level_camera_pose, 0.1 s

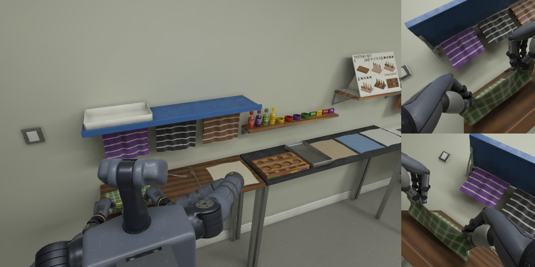R -290 880 992, -50 70 51, -42 -71 57, 0, tips 14 44 124, 22 50 126, 4 50 126, -13 47 121, -28 49 109. L -446 880 933, 2 70 71, 9 71 -70, 0, tips 14 -42 125, 22 -50 125, 2 -48 126, -13 -47 122, -28 -49 109. Base. Camera 1816, 0 45 89, 100 1 0
R427720498450570551458429557000t500500500i500500500m500500500r500500500l500500500 L389720483502570571509571430000t500500500i500500500m500500500r500500500l500500500 B500500500

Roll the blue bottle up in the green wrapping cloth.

R426718501454578543453438563000t505531484i497481491m501490495l500501500 L387718486505578562509562422000t505466483i496520491m503508496
